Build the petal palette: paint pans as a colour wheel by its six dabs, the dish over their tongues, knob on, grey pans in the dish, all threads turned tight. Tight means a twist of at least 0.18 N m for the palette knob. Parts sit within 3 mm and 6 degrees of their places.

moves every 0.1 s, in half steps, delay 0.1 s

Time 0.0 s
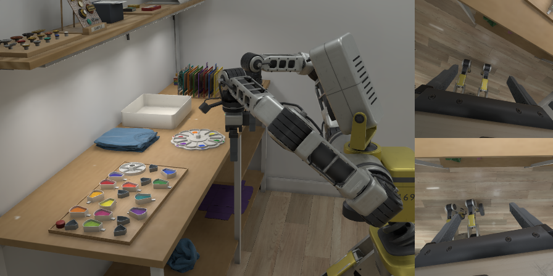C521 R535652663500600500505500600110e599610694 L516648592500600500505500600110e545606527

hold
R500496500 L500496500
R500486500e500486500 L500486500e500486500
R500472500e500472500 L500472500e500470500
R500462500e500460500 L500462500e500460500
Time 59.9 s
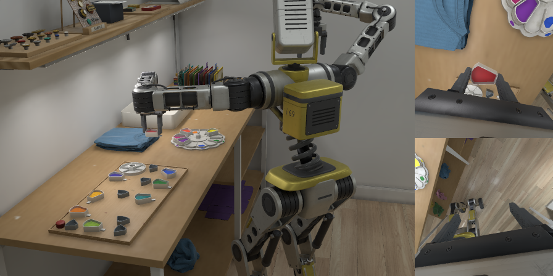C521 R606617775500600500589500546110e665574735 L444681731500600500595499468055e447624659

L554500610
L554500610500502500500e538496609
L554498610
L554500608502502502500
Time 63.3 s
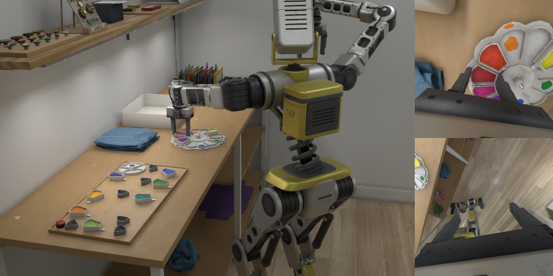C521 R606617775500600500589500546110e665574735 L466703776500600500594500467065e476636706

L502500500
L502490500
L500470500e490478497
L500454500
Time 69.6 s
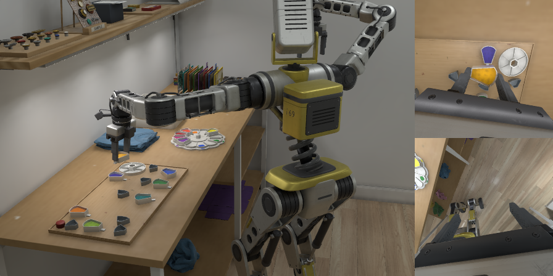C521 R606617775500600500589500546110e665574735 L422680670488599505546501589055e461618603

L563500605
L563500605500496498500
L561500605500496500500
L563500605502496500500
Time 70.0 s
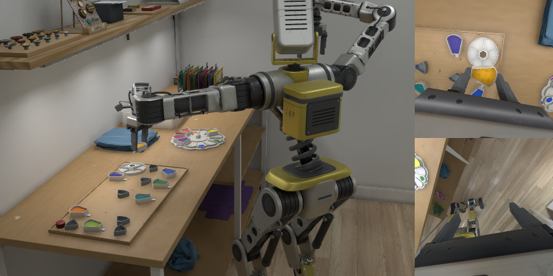C521 R606617775500600500589500546110e665574735 L436680693489599505544500590055e451621619

L563500605502496500500
L563500605500496500500e476512609
L563500605500496500500e484506611
L563500605502496500500
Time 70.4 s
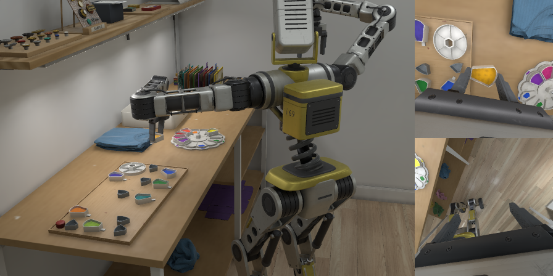C521 R606617775500600500589500546110e665574735 L449680717488599505541500591055e446624642

L563500603500496500500
L563498603500496500500
L563498605502496500500
L563500605502496500500
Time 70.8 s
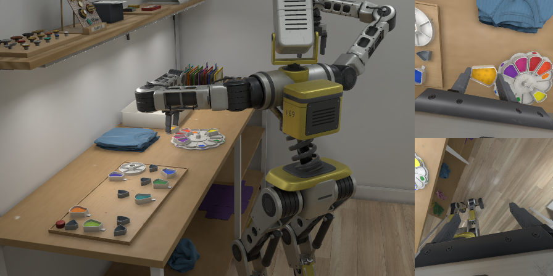C521 R606617775500600500589500546110e665574735 L463680740488599504538500592055e449627668

L563500605e544502609
L563500605502498500500e554496608
L563500605502496500500e565494605
L563502605
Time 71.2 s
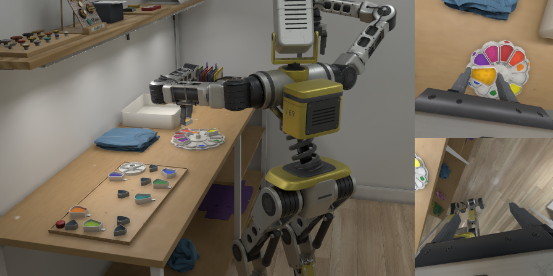C521 R606617775500600500589500546110e665574735 L477680763488599504535501594055e461626692

L563504605502498500500
L561512601502498500500
L550532586502498500500
L537550565
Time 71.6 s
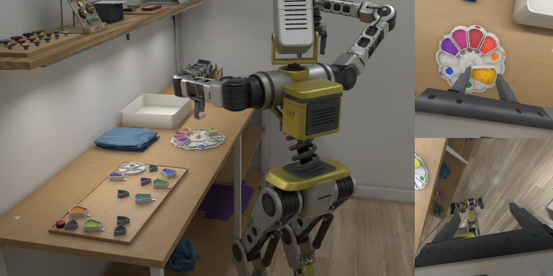C521 R606617775500600500589500546110e665574735 L488682782488599504534500594055e476627707

L520550535
L505540514
L498524504500500500500
L498512500
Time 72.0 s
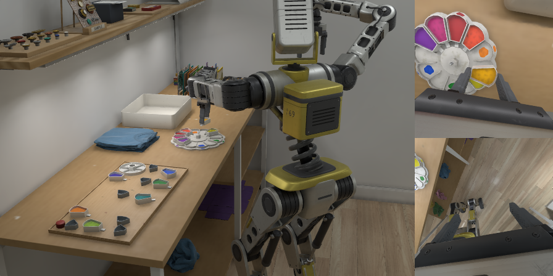C521 R606617775500600500589500546110e665574735 L492692789488599504533500594055e490631715

hold
hold
hold
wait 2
L500514500
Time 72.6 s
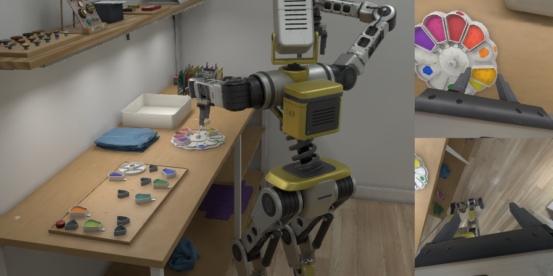C521 R606617775500600500589500546110e665574735 L492693789488599504533500594055e490632715

L500528500
L500532500
L500528500
L500522500
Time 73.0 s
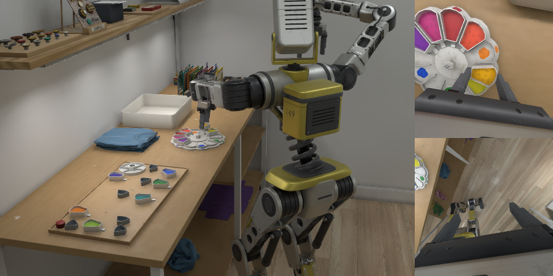C521 R606617775500600500589500546110e665574735 L492699789488599504533500594055e492635715

L500516500
L500514500
L500512500
L502508500
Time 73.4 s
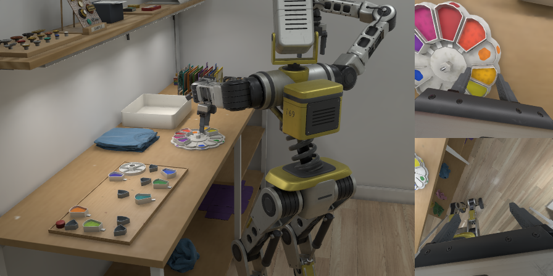C521 R606617775500600500589500546110e665574735 L492702789488599504533500594055e493636715

hold
hold
hold
L500500500500500498510
L500500500500500498508
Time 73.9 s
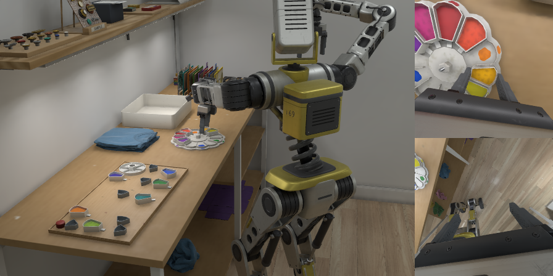C521 R606617775500600500589500546110e665574735 L492702789488599504533500594065e493637715

hold
hold
L498488500
L498468496500498500500
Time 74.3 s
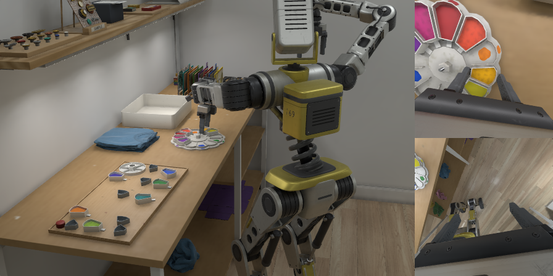C521 R606617775500600500589500546110e665574735 L492702789488599504533500594063e493637715

L491458479500494500500e451476482
L479464452500490500500
L469472428502488498503
L461484407502484496500
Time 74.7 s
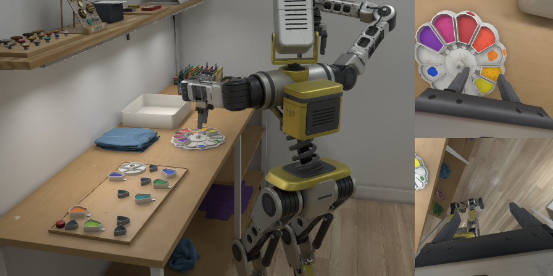C521 R606617775500600500589500546110e665574735 L488694779488599504527499596066e477633707

L454494390500480496500
L450500382500476498500
L450502382500476498500e423498396
L450502382500474496500e434496389
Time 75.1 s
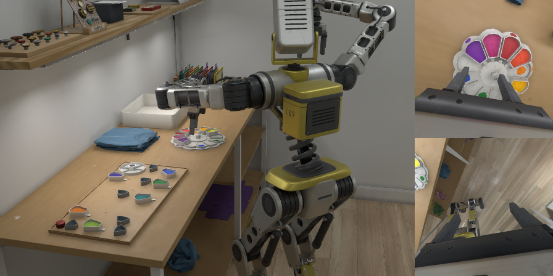C521 R606617775500600500589500546110e665574735 L478693755489599504511497599066e457633686

L450502382500474496500e446494388
L450502382500472496500e456492383
L450502382500472496500e467488377
L450500382500470496500
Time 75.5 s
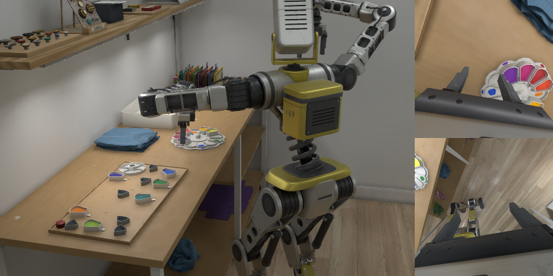C521 R606617775500600500589500546110e665574735 L467693729491600504491496599066e448631660

L450500382500470496500
L452500384500470498500
L452502384500470498500
L452502384500470496500
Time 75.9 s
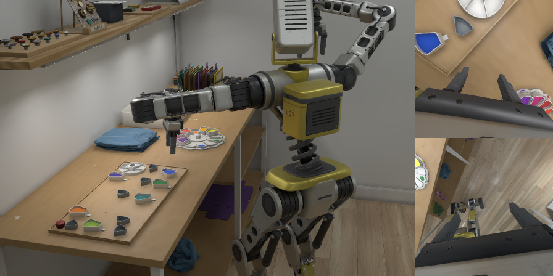C521 R606617775500600500589500546110e665574735 L457693703493600503468495595066e448626632

L450500384500470496500
L450500384500470498500
L452500384500470498500
L452500382500470496500e558464412
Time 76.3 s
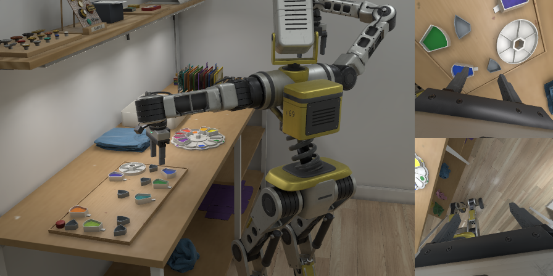C521 R606617775500600500589500546110e665574735 L447693678494600502447495585066e457617608

L450500382500470496500e562470422
L450500384500470498500
L452500384498470498500
L452500384498470498500
